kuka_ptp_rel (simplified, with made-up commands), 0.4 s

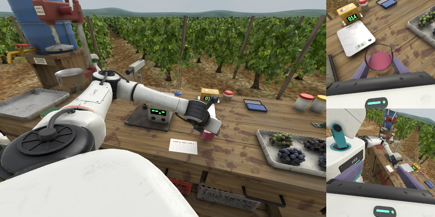R joints 86 41 -32 100 -44 89 -28, 331 -72 473, -23 87 -44, 95 29 8, 128. L joints 80 71 -94 116 -141 64 77, 549 382 61, 64 20 -74, 29 -96 0, 70. Torso joints 363. Camera 116 76 501, 42 72 -55, 86 -51 0

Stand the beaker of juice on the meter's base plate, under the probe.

R: PTP_REL {A1 0.32, A2 -0.12, A3 -0.02, A4 -0.42, A5 0.07, A6 0.21, A7 0.05}
L: PTP_REL {A1 2.39, A2 13.28, A3 -2.30, A4 11.82, A5 -0.95, A6 3.37, A7 3.72}
L: GRIP(59.7)
SET_torso({t1 -2.2})
